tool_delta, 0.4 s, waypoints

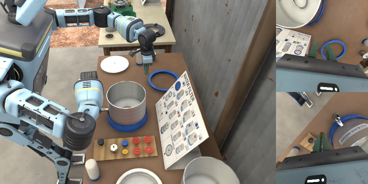R -222 810 709, -1 100 0, 46 0 89, 5. L 40 739 940, 0 100 1, -11 -1 99, 26. Base. Camera 962, -1 69 72, 100 1 0

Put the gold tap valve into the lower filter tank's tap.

R534554490500500481495 L500500500
